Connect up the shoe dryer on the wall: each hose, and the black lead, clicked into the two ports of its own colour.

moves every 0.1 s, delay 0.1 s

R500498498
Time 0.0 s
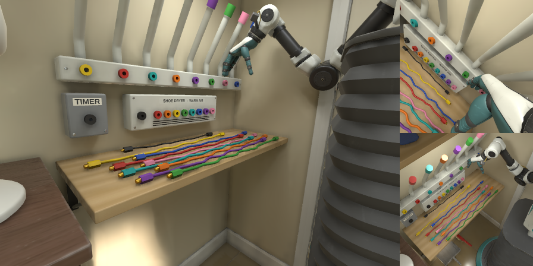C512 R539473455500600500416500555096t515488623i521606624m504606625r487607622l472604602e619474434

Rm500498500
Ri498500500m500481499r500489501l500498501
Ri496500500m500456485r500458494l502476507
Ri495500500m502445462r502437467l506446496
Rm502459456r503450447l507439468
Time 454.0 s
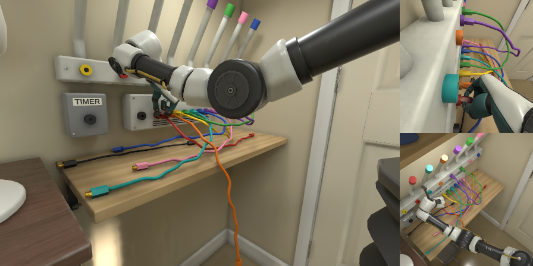C512 R466513412461586534586521546000t511541623i516566624m507544569r490541561l478540556e519492333

R519492490500499500500t503508497i500501500m500500497r500501497l501501498
R530487481500497500500t502505498i499503501m500500497l500500498
R538486473501493501500t502500500i499504501m500500497r500501498l500500498
R540492466501490501500t501482503i499499501m500499508r500499506l500499505
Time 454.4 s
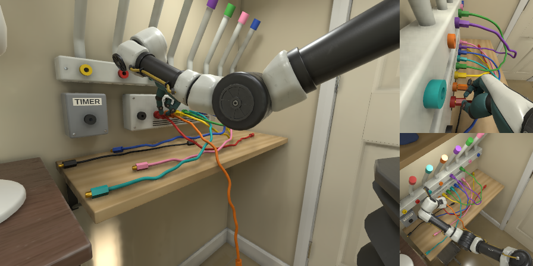C512 R473510408460586533585521548000t514545621i516568625m507544565r490542558l479540553e525502332

R541500462502487501500t501483503m500499508
R542509459503486501500l500499505
R543514458505484501500m499501503r500500502l500499502
R543518457506482500500r500500502l500500501
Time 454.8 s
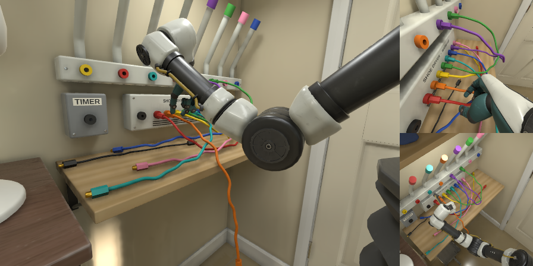C512 R487511394453584529576521562011t515529624i515566625m507542573r490540564l478539558e541519326

R542520458507481500500
R541523459508480499500
R539524462509480498500
R537525464509480498500
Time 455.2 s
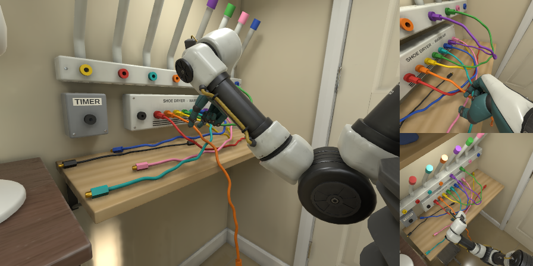C512 R502519379447581524558514580012t515528624i515566625m506543574r490540566l478539559e565533313

R535526467508481498500
R534528468507480497500
R533530470506480497500
R533531472504479497500
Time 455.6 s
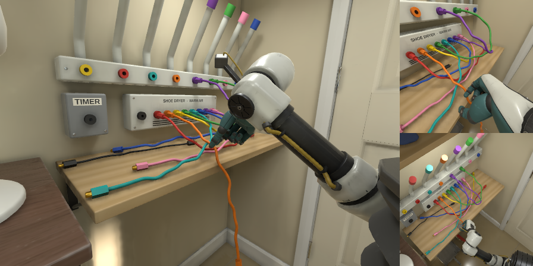C512 R515529367445581519536503593012t515528624i515566625m506543574r490540566l478539559e593536299

R533534474502479497500
R532536477499479498500
R530539479497479498500
R528541483495479499500
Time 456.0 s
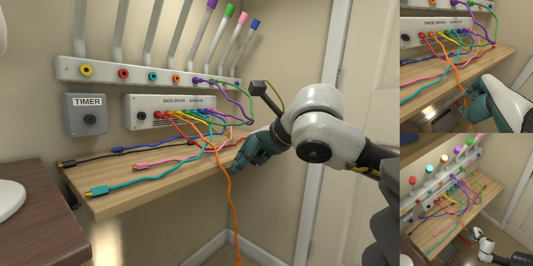C512 R528544356444583503507501600012t515528624i515566625m506543574r490540566l478539559e627522302

R526542487493480499500
R524545492491480500500
R521546496490480501500
R518547502490480502500
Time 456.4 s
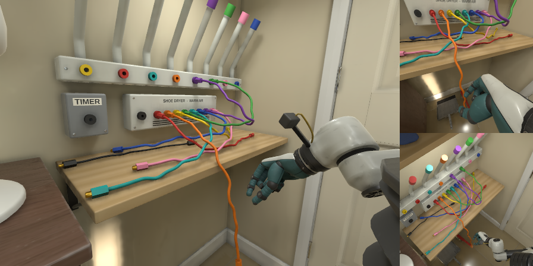C512 R538561352446582480481511598012t515528624i515566625m506543574r490540566l478539559e644496325

R516546507491481502500
R511539510492485502500
R506529511494489502500
R502523510496491502500
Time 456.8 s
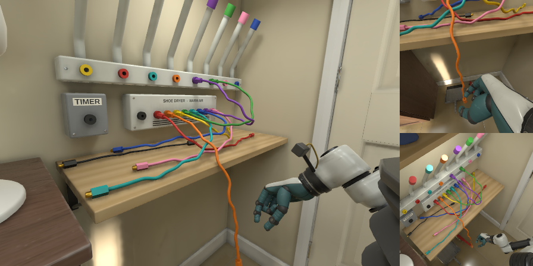C512 R543576354450577461462521590012t515528624i515566625m506543574r490540566l478539559e642493330

R502523511497491501500
R502522511497492501500
R502520511497493501500
R501519511497493501500
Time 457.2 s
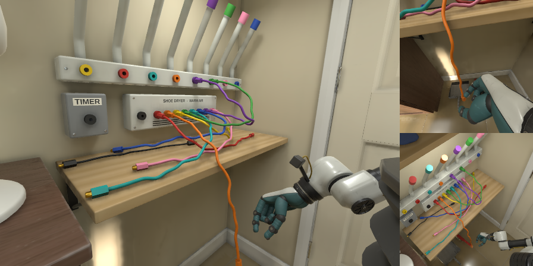C512 R544584358452574453452523585012t515528624i515566625m506543574r490540566l478539559e639498331

R500519511498493501500
R501519511498493500500
R501520511498493500500
R500521513498493500500
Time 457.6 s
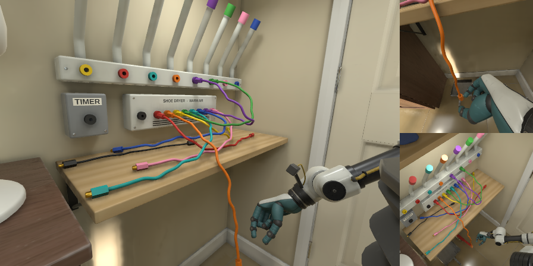C512 R545592362456572446445525579012t515528624i515566625m506543574r490540566l478539559e633500336

R498523515498492501500
R497523516499492502500
R496524516499492502500
R494528517499492502500
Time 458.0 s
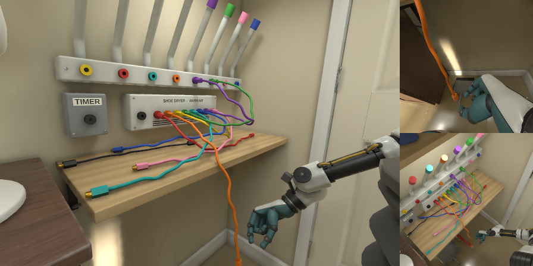C512 R545600367459570442438526574012t515528624i515566625m506543574r490540566l478539559e623508338

R491530516499492501500
R489525510500493501500
R490517502500495500500
R495508498
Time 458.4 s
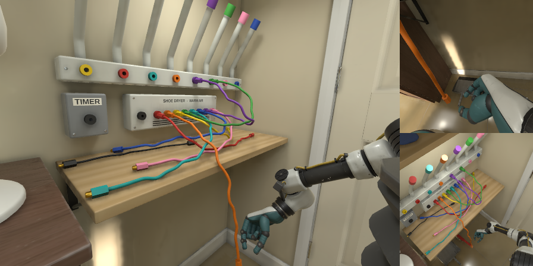C512 R541611372463568437431525568012t515528624i515566625m506543574r490540566l478539559e607517338

R498502498
R500499499501500500500
hold
hold
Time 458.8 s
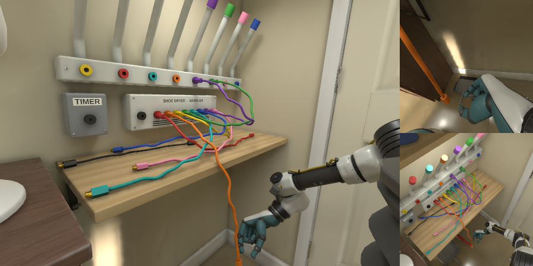C512 R540612372464568437430525567012t515528624i515566625m506543574r490540566l478539559e606518338

hold
R498498496502500500500t500496500i500504500
R495497492504500500500
R491496485507500501500
R487495480510500501500
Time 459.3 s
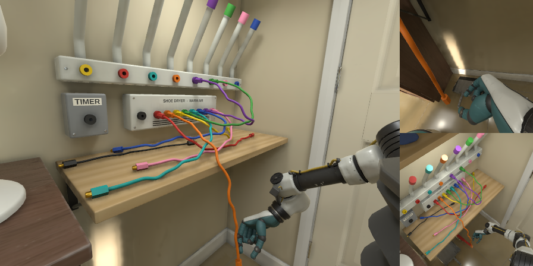C512 R539612370464570439430523567017t515525624i516569625m506543574r490540566l478539559e609518336

R484495478509500502500
R483495479507500501500
R486497484
R490497489502500500500
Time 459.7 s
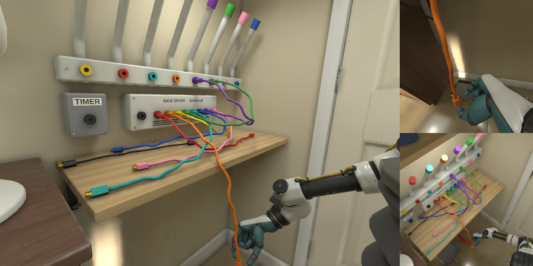C512 R533611363463576447429514569017t515524624i516570625m506543574r490540566l478539559e613520329

R495498494
hold
R499499498
hold
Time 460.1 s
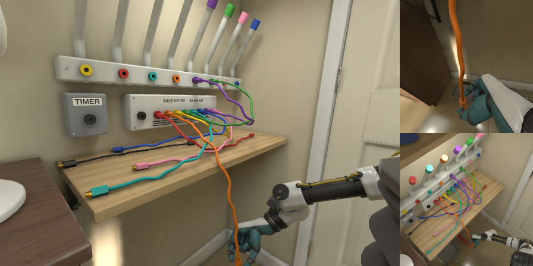C512 R532611361463576447429514569017t515524624i516570625m506543574r490540566l478539559e613521328

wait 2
R500498499500498500500
R500498499499496501500
R499498500499492501500
R499498500499489501500
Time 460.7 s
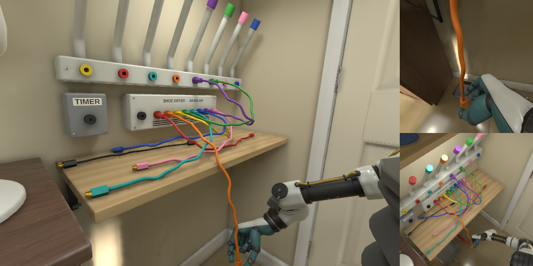C512 R532611361466576444425514564017t515524624i516570625m506543574r490540566l478539559e612521329

R498498501499485501500
R498498500498482501500
R497497500498481502500
R497497499498481502500
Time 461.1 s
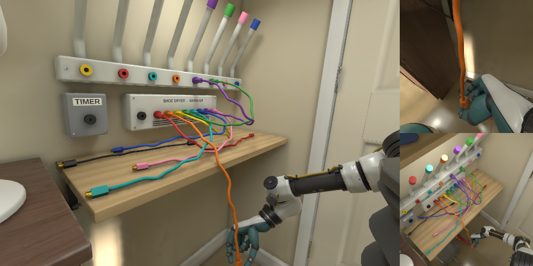C512 R531611361476574437414514548018t515524624i516570625m506543574r490540566l478539559e604521334

R498497499499483502500
R498498499499485501500
R499498499499489500500
R500498499499493500500
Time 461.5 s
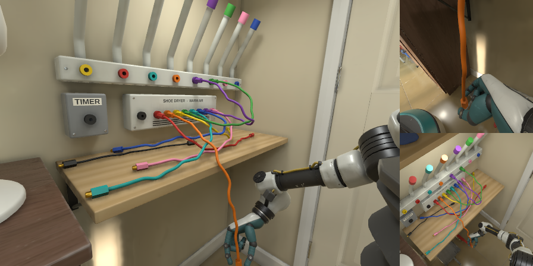C512 R531611361488572432405513530018t515524624i516570625m506543574r490540566l478539559e594522337

hold
hold
R500498500500499500500
hold
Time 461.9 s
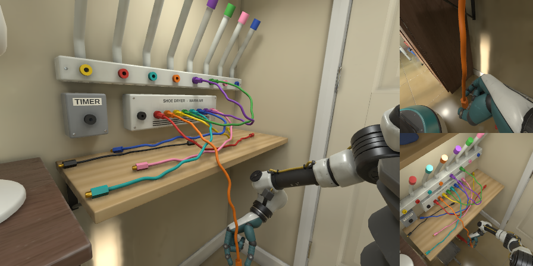C512 R531611361490572431405513528018t515524624i516570625m506543574r490540566l478539559e593522338

hold
hold
R500498499t500505500i499495500
R499498499
Rt500505500i500495500
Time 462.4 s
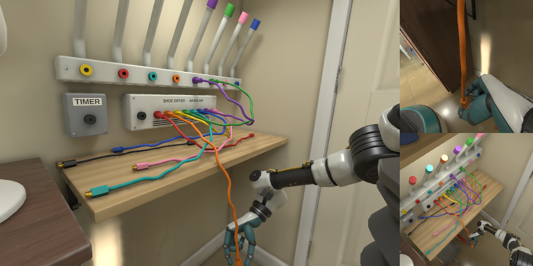C512 R531611361490572431405513527014t515526624i515568626m506543574r490540566l478539559e592522338

Rt500504500i500494500
Rt500503500i501494500
Rt500503500i501494500
Rt500503500i501494500
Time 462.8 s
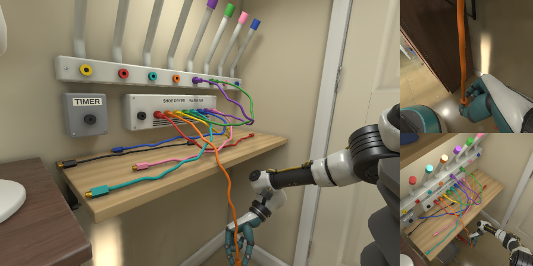C512 R531611361490572431405513527006t515531624i516561626m506543574r490540566l478539559e592522338

Rt500505499i500494498
Rt501516494i502483493m500500497r500500498l501500498
Rt503527488i505474487r500500497
Rt504530487i506472486m500500497l501501497
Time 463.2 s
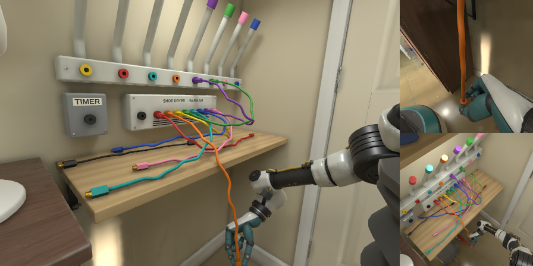C512 R531611361490572431405513527004t515532624i516558625m506543573r490540565l479539558e592522338

Rt504530487m500500497r500500497
Rm500500497r500500497l501500498
R501496499501500500500t504533485i506469484m500500497r500500497l500500498
R501492498504499499500t504534484i507468483m500500497r500500497l500500498
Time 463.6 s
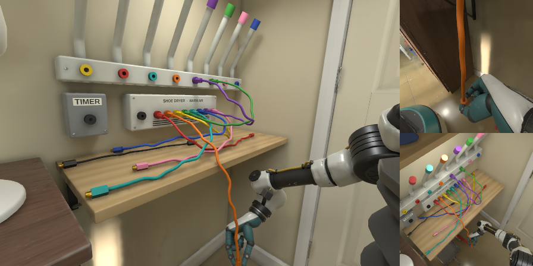C512 R531611361490572431405513527003t515533624i516558625m506544569r490540561l479540555e592522338

R502485496507497498500m500500497l500500498
R503476494511495498500i507468482m500500497r500501497l500501498
R504469491515493497500
R504463489518492497500m500500497l500501498
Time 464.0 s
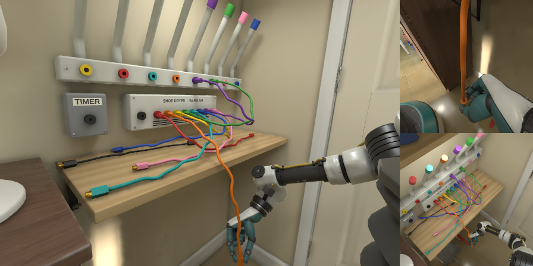C512 R532604360496581441404513523003t515533624i516558625m506544566r490541558l479541552e605519337

R504460488519491497500t505534484r500501498
R504458488519491496500
R503458488519490496500m500501499r499501499
R502456488519490495500
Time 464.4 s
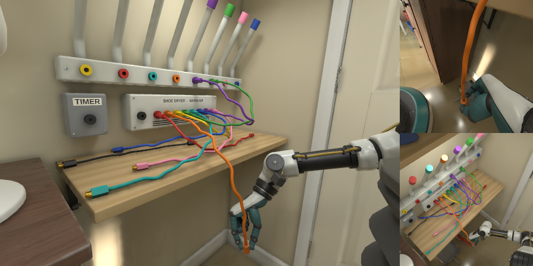C512 R534590357507592462402513515003t515533624i516558625m506544563r490542556l478541551e620511338

R500452488519490495500
R498446489517490493500
R494440492515490491500
R490437495512491489500
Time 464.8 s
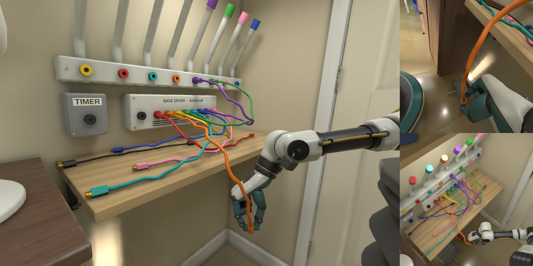C512 R534571354518597486402519506003t515533624i516558625m506545563r490542556l478541551e625499345

R487437497510492489500
R485437499508493490500
R483437501507494491500
R481438502506494493500
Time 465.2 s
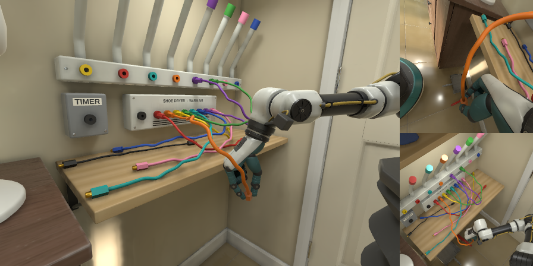C512 R530548355532595499405532500003t515533624i516558625m506545563r490542556l478541551e617488358

R478439504505494496500
R476439506505493500500
R475441508506493503500
R474442510506493505500
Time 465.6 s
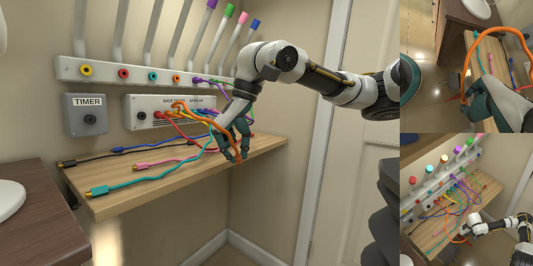C512 R522526358533594509406533495003t515533624i516558625m506545563r490542556l478541551e605494360

R473443512506493507500
R472443515507491509500
R474445517508489510500
R476448521510487510500
